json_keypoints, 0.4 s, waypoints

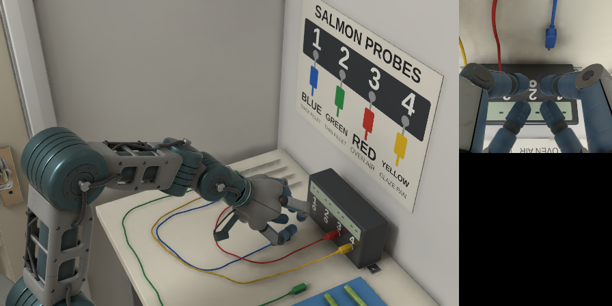R 685 -85 962, 72 -5 -69, 53 67 52, 24, tips 0 -22 155, 20 0 154, 0 21 154, -21 0 154. Camera 69 -826 1826, 43 68 -59, 85 -53 0
{"arm": {"points": [598.5, -79.2, 1044.2, 673.7, -99.5, 950.3, 697.1, -69.9, 973.0], "thumb": [0.0, -22.4, 155.4], "index": [20.1, 0.0, 154.4], "middle": [0.0, 20.6, 154.3], "ring": [-21.0, 0.0, 154.4]}}

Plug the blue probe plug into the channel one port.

{"arm": {"points": [584.7, -60.9, 1032.4, 656.4, -81.1, 935.3, 681.8, -49.1, 959.0], "thumb": [0.0, -25.9, 157.2], "index": [25.9, 0.0, 157.2], "middle": [0.0, 25.1, 157.3], "ring": [-24.7, 0.0, 157.4]}}
